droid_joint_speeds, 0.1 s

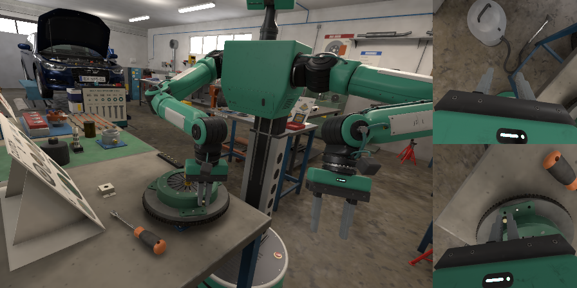R joints 67 -3 -86 73 -114 88 25, 550 148 90, 1 0 -100, 77 -63 0, 9. L joints 50 80 -66 121 57 -72 -110, 499 455 153, 31 15 -94, 42 -91 -1, 46. Torso joints 731. Base. Camera 948 489 445, -74 -59 -33, -64 76 9

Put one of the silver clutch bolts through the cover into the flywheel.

[0.04, -0.01, -0.06, -0.02, 0.07, -0.04, -0.56, 1.00, 0.00, 0.00, 0.00, 0.00, 0.00, 0.00, 0.00, 0.58, 0.000, 0.000, 0.000, 0.00]
